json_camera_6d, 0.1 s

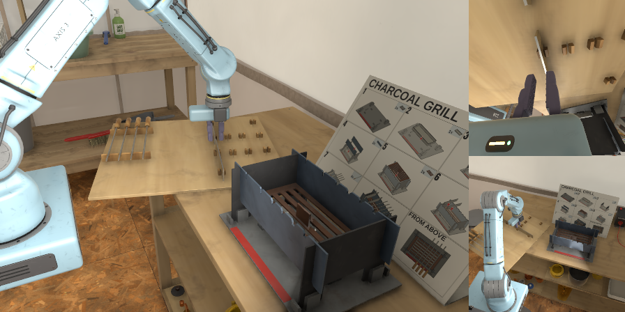R -42 -56 1027, -1 88 47, 99 -7 14, 18. Base. Camera 510, 1 -88 -47
{"arm": {"position": [-0.042, -0.056, 1.027], "rotation": [-0.153, -0.466, 0.871, 0.988, -0.067, 0.137], "gripper": 0.018}, "base": [0.000, 0.000, 0.000]}

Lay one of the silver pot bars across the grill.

{"arm": {"position": [-0.042, -0.053, 1.025], "rotation": [-0.156, -0.468, 0.870, 0.988, -0.069, 0.141], "gripper": 0.018}, "base": [0.000, 0.000, 0.000]}
